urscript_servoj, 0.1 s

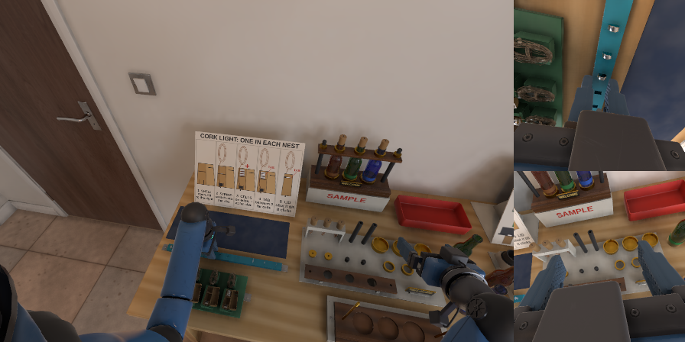R joints 31 -12 145 25 -83 -22, 453 -328 303, 82 0 -57, 0 -100 0, 94. L joints 6 5 93 5 -100 85, 468 238 36, 0 -9 -100, 100 0 0, 19. Torso joints 742. Base. Camera 109 15 866, 67 12 -73, 18 -98 0
servoj([0.5353, -0.2025, 2.5259, 0.4344, -1.4487, -0.3833]) # right
rq_move(0) # right
servoj([0.1106, 0.0939, 1.6312, 0.0952, -1.7368, 1.4781]) # left
rq_move(204) # left
set_torso([0.742])
set_base([0.000, 0.000, 0.0000])

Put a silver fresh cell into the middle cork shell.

servoj([0.5360, -0.2034, 2.5270, 0.4350, -1.4485, -0.3837]) # right
servoj([0.1075, 0.0959, 1.5997, 0.0923, -1.7021, 1.4739]) # left
